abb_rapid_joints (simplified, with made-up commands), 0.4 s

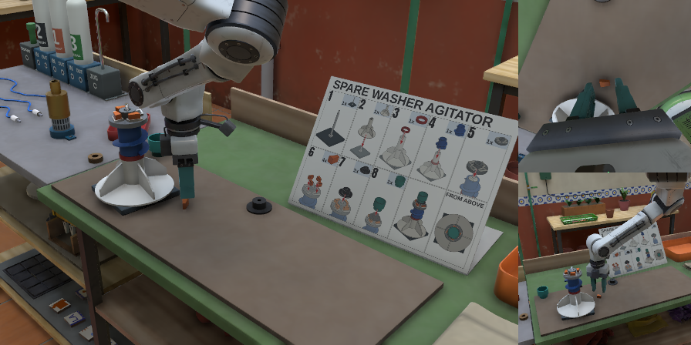R joints 41 68 -133 111 50 -63 -54, 703 77 59, 0 -1 -100, -61 -79 0, 38. Torso joints 615. Base. Camera 39 -763 635, 64 62 -46, 69 -72 1
MoveAbsJ [41.0,68.4,-132.8,110.8,50.1,-62.9,-53.7], v10, fine, tool0;
g_MoveTo 38.2;
Set_torso [614.8];
Set_base [0.0,0.0,0.0];

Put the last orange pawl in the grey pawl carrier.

MoveAbsJ [41.0,67.7,-133.2,109.9,49.5,-62.5,-53.7], v20, fine, tool0;
Set_base [0.2,-0.1,0.0];
